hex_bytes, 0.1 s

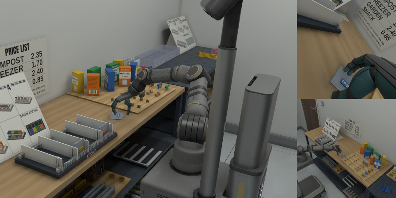R -89 722 1647, -2 100 0, -100 -2 3, 49, tips 13 9 104, 18 70 105, 4 70 105. Base. Camera 757, 2 36 93, 100 -6 0

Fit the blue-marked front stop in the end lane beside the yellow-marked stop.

7CD8338028027FE93D646800800800800800800800800800800800800
